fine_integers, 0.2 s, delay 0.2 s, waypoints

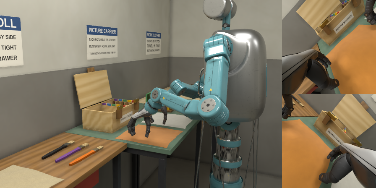R 372 74 43, 1 0 -100, 100 -1 1, 54, tips 15 12 124, 21 81 125, 4 82 125. L 375 305 43, 1 0 -100, -100 1 -1, 54, tips 15 -12 124, 21 -81 126, 4 -81 125. Base. Camera -145 1436 465, 41 -89 -18, -91 -42 1
37165,7365,4311,22296,22076,90,5430,1510,1213,12424,2107,8124,12522,417,8163,12490,37453,30543,4262,-22028,22300,-76,5374,1526,-1235,12448,2109,-8106,12556,420,-8112,12534,0,0,0

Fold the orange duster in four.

36609,7400,1321,22202,22226,-3,5435,1523,1233,12450,2103,8128,12519,415,8166,12485,37132,30756,1353,-21950,22310,-89,5375,1540,-1200,12451,2105,-8188,12562,422,-8128,12538,-55,25,0
